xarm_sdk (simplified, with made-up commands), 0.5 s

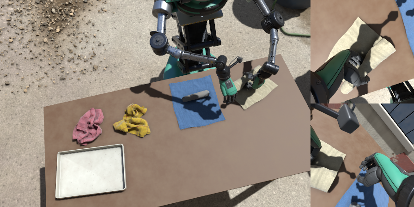R 615 -16 906, 0 0 -100, 97 25 0, 24, tips 15 27 124, 21 66 125, 4 66 125, -13 67 122, -27 69 109. L 511 142 835, -72 -20 -67, -67 -7 74, 50, tips 15 -12 124, 21 -79 125, 4 -74 124, -12 -79 121, -28 -83 109. Base. Camera 1146 -445 2154, -42 3 -91, 21 97 -7
right.set_servo_cartesian([614.9, -16.2, 905.5, -179.8, 0.2, 104.4])
right.set_gripper_position(211)
right.move_thumb(15.1, 27.3, 124.2)
right.move_index(20.8, 66.2, 125.0)
right.move_middle(3.9, 66.1, 125.5)
right.move_ring(-12.6, 66.5, 121.9)
right.move_little(-27.2, 69.2, 109.5)
left.set_servo_cartesian([511.2, 141.9, 835.3, 132.2, -4.8, -78.9])
left.set_gripper_position(439)
left.move_thumb(14.8, -11.8, 124.5)
left.move_index(20.9, -79.0, 125.4)
left.move_middle(4.2, -73.9, 123.9)
left.move_ring(-12.4, -78.8, 121.4)
left.move_little(-27.7, -82.7, 109.4)
base.move(0.0, 0.0, 0.0)

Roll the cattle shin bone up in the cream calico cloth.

right.set_servo_cartesian([616.2, -15.8, 904.5, -179.7, 0.2, 104.4])
right.set_gripper_position(214)
right.move_thumb(15.0, 26.6, 124.4)
right.move_index(20.7, 67.0, 124.9)
right.move_middle(3.7, 66.9, 125.6)
right.move_ring(-12.6, 66.6, 121.9)
right.move_little(-27.7, 68.5, 109.8)
left.set_servo_cartesian([512.9, 143.0, 837.2, 131.9, -4.8, -78.8])
left.set_gripper_position(544)
left.move_thumb(15.1, -12.3, 124.4)
left.move_index(20.9, -84.0, 125.4)
left.move_middle(4.4, -93.1, 125.2)
left.move_ring(-12.4, -87.0, 121.7)
left.move_little(-27.8, -83.1, 109.5)
